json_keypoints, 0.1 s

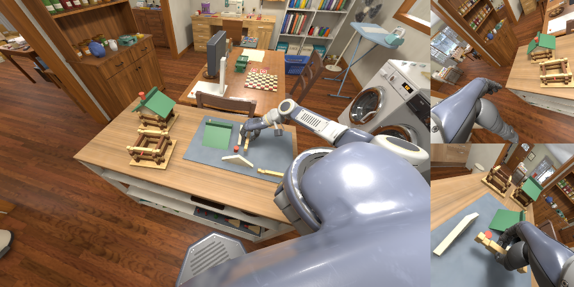R 441 -409 87, 5 4 -100, 68 73 7, 11, tips 15 34 124, 23 60 125, 7 59 126, -10 40 59, -21 41 53. L 465 304 427, 0 0 -100, -100 0 0, 96, tips 15 12 123, 21 -106 124, 4 -106 125, -13 -107 122, -28 -104 102. Base. Head -28 51. Camera 100 -37 645, 55 -30 -78, -47 -88 0
{"right": {"points": [435.0, -414.4, 207.2, 430.3, -420.5, 86.5, 451.5, -397.8, 88.5], "thumb": [15.5, 33.6, 124.1], "index": [23.2, 60.2, 125.2], "middle": [6.7, 59.3, 125.6], "ring": [-9.7, 39.9, 58.7], "little": [-21.3, 40.5, 53.4]}, "left": {"points": [465.4, 304.5, 547.5, 407.2, 304.4, 427.6, 523.2, 304.4, 427.3], "thumb": [15.1, 12.0, 123.1], "index": [21.1, -105.7, 124.2], "middle": [4.0, -106.2, 125.3], "ring": [-12.5, -106.9, 121.6], "little": [-28.1, -104.4, 102.2]}, "base": [0.0, 0.0, 0.000], "head": [-0.493, 0.895]}

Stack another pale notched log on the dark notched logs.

{"right": {"points": [440.5, -400.3, 249.6, 439.5, -402.3, 129.2, 453.0, -387.6, 130.5], "thumb": [17.1, 49.2, 119.4], "index": [22.2, 53.9, 123.2], "middle": [6.1, 51.0, 122.3], "ring": [-9.7, 41.0, 57.4], "little": [-21.0, 40.7, 52.0]}, "left": {"points": [465.3, 304.9, 547.6, 407.1, 304.6, 427.7, 523.1, 304.6, 427.5]}, "base": [-0.1, 0.1, 0.000], "head": [-0.491, 0.893]}
